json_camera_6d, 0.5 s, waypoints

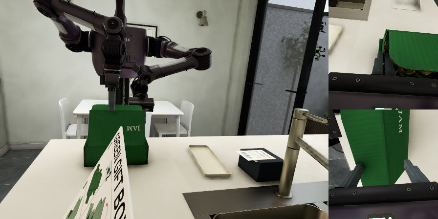R -200 -18 804, -7 97 22, 19 23 -95, 90. L -90 48 865, 14 73 -67, -98 -2 -22, 2. Base. Camera 388, 7 -97 -22
{"right": {"position": [-0.200, -0.018, 0.804], "rotation": [0.979, 0.021, 0.200, 0.190, 0.233, -0.954], "gripper": 0.090}, "left": {"position": [-0.090, 0.048, 0.865], "rotation": [0.173, -0.686, -0.706, -0.975, -0.018, -0.221], "gripper": 0.002}, "base": [0.000, 0.000, 0.000]}

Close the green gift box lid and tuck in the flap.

{"right": {"position": [-0.200, -0.018, 0.804], "rotation": [0.979, 0.022, 0.200, 0.190, 0.232, -0.954], "gripper": 0.090}, "left": {"position": [-0.093, 0.037, 0.875], "rotation": [0.170, -0.683, -0.711, -0.977, -0.021, -0.213], "gripper": 0.022}, "base": [0.000, 0.000, 0.000]}
